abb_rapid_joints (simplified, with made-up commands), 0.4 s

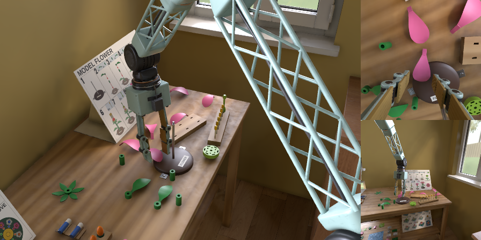R joints 32 45 97 -1 49 -1, 664 -406 55, -17 9 -98, -52 -86 1, 61. Torso joints 31. Base. Camera 180 591 943, 31 -77 -57, -93 -38 1
MoveAbsJ [32.4,45.4,97.0,-0.7,48.5,-0.8], v10, fine, tool0;
g_MoveTo 60.5;
Set_torso [30.6];
Set_base [0.0,0.0,0.0];

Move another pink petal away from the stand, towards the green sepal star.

MoveAbsJ [32.4,45.5,97.1,-0.8,48.3,-0.8], v10, fine, tool0;
g_MoveTo 38.5;
Set_base [-0.1,0.0,0.0];
